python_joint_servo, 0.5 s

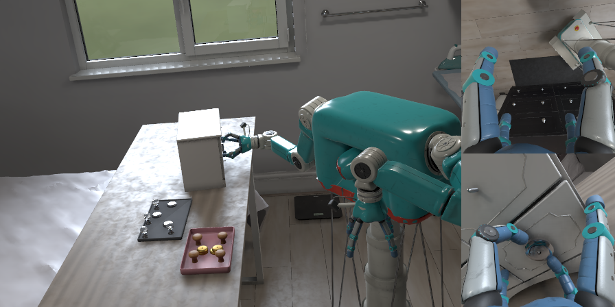R joints -15 28 94 62 104 -68 86, 91 -852 84, 87 -50 0, -4 -8 -100, 39, tips 0 -26 111, 81 0 120, 0 27 111, -77 0 120. L joints 67 68 -40 126 -80 107 -17, 375 253 249, 0 2 -100, 0 -100 -2, 126, tips 0 73 123, 73 0 123, 0 -73 123, -73 0 123. Torso joints 491. Base. Camera 1285 1073 1065, -49 -77 -41, -81 58 -11
right.servo_j([-0.261, 0.486, 1.641, 1.083, 1.816, -1.183, 1.496])
right.gripper.move(0.039)
right.move_thumb(0.000, -0.026, 0.111)
right.move_index(0.081, 0.000, 0.120)
right.move_middle(0.000, 0.027, 0.111)
right.move_ring(-0.077, 0.000, 0.120)
left.servo_j([1.161, 1.179, -0.700, 2.203, -1.389, 1.876, -0.294])
left.gripper.move(0.126)
left.move_thumb(0.000, 0.073, 0.123)
left.move_index(0.073, 0.000, 0.123)
left.move_middle(0.000, -0.073, 0.123)
left.move_ring(-0.073, 0.000, 0.123)
torso.move(0.491)
base.move(0.000, 0.000, 0.000)

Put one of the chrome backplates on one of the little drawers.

right.servo_j([-0.258, 0.479, 1.641, 1.097, 1.812, -1.172, 1.503])
right.gripper.move(0.052)
right.move_thumb(0.000, -0.033, 0.113)
right.move_index(0.095, 0.000, 0.110)
right.move_middle(0.000, 0.033, 0.113)
right.move_ring(-0.099, 0.000, 0.106)
left.servo_j([1.162, 1.178, -0.700, 2.204, -1.388, 1.876, -0.291])
